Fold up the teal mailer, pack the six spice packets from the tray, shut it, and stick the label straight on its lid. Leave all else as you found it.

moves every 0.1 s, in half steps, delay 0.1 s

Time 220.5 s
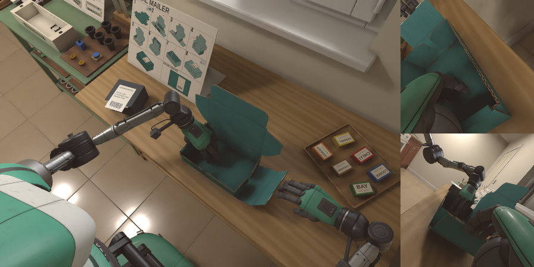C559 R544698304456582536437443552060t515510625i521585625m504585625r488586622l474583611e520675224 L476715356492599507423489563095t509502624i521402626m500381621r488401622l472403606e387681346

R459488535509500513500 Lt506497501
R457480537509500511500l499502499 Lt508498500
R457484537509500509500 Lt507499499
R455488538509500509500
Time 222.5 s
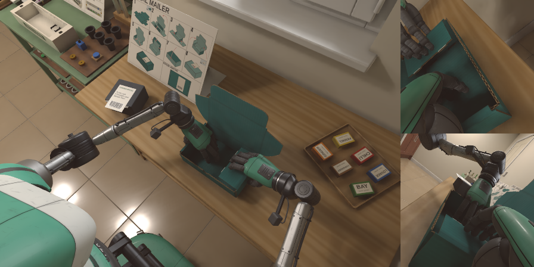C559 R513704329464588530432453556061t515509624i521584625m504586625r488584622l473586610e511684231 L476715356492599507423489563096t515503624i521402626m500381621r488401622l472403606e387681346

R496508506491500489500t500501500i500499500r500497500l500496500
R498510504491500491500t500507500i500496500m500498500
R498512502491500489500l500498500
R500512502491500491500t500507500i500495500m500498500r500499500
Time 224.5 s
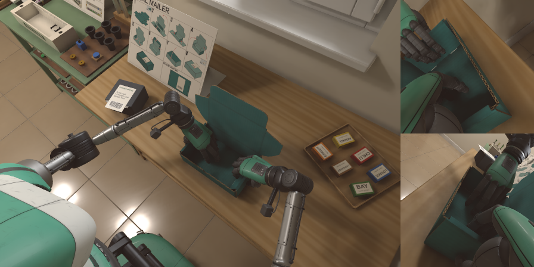C559 R516711327485598512424481562025t515530623i521569625m504572625r488575622l472570610e514680233 L476715356492599507423489563096t516503624i521402626m500381621r488401622l472403606e387681346

R506502498t500508498i500491498m500496499r500498500l500497500
Rt501508498i500491497m500496499l500497500
R504500498t501509498i500491498m500496500r500499500l500497500
Rt501509498i500491498m500497500r500498500
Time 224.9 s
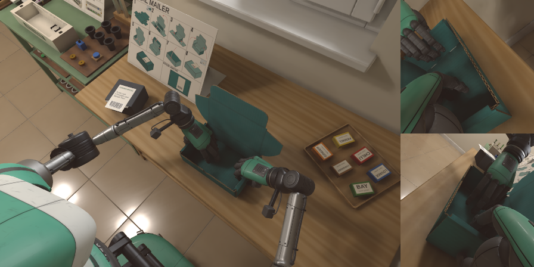C559 R516712327485598512424481562016t515534622i521564624m504567624r488573622l472567610e514680233 L476715356492599507423489563096t516503624i521402626m500381621r488401622l472403606e387681346

Rt501510497i499489497m500497499r500498500l500498500
Rt501512496i499487496m500495499r500498500l500497500
R502502500t501513496i499486496m500495499r500498500
Rt501515495r500497500l501497499
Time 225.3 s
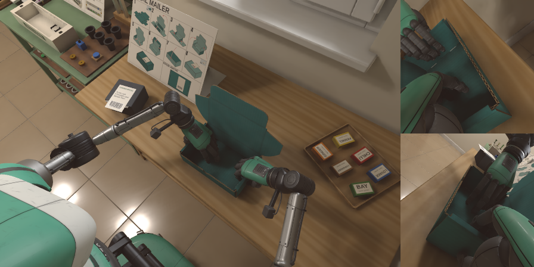C559 R517712326485598512424481562013t515535622i521563625m504565624r488571621l472564610e514680232 L476715356492599507423489563096t516503624i521402626m500381621r488401622l472403606e387681346

Rt502516494i499486495m500495498l501497499
Rt502517494i499485495r500497499
Rt502518494m500495499r500497499l500499500
Rt502519493i500486495m500496499l500499500
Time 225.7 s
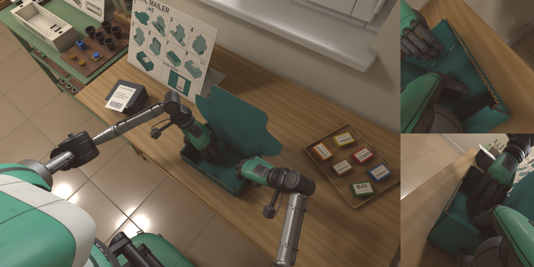C559 R517712326485598512424481562009t515537622i520560624m504562623r488567621l472563609e514680232 L476715356492599507423489563096t516503624i521402626m500381621r488401622l472403606e387681346

Rt502520492i500486495m500496499l500499500
Rt502520492i500486495m500496499r500499500
R500504502504500504500t502521491r500499500l500498500
R500508500507500508500t503523490i499485494m500495499r500498500
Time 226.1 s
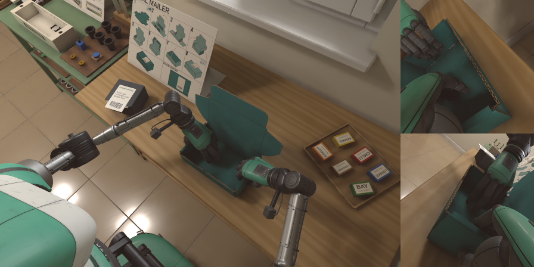C559 R517712326485598512424480562004t515539622i521558624m504559623r488566620l472562609e514680232 L476715356492599507423489563096t516503624i521402626m500381621r488401622l472403606e387681346

R500510500507500510500t503524489i499483493
R500514502507500510500m500494498r500498500l501497499
R500516502507500510500t503523490i500483493
R500520502507500510500t502522490i499484493
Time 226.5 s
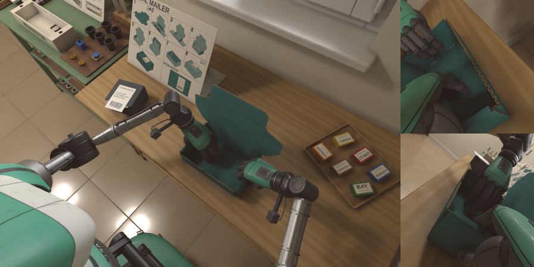C559 R517712326479596518426472561004t515540622i521558624m504559624r488563620l472563609e513682231 L476715356492599508423489562096t516503624i521402626m500381621r488401622l472403606e387681346

R500522502507500510500r500499500
R500524502505500510500
R500524502503502508500t504524489i500486494m500495498r500499500l501497500
hold
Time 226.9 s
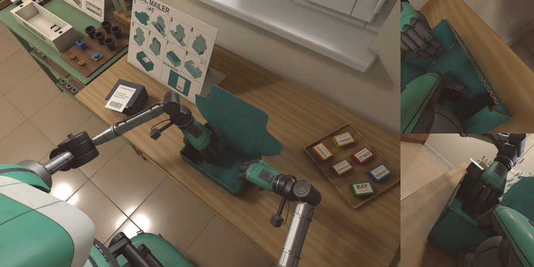C559 R517712326473594522427465558004t515540622i520558624m504559624r488562620l472564609e513683231 L476715356492599508423489562096t516503624i521402626m500381621r488401622l472403606e387681346

hold
Rt503521491i500487495m501496498r500499500l501497499
Rt502517493i500489496m501497499
R498524502t502514495i500490497
R498526502t502512496i499491498m500498500l500498500
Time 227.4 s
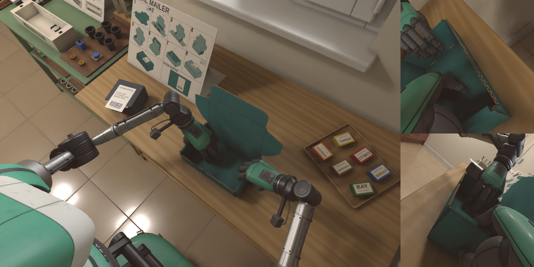C559 R517712326473594523427465558004t515540622i521559624m504560624r488562621l473565609e512683231 L476715356492599508423489562096t516503624i521402626m500381621r488401622l472403606e387681346

Rt501511497i499492498l500499500
R498528502t501510497r500500501
Rt501509497m500498499
hold
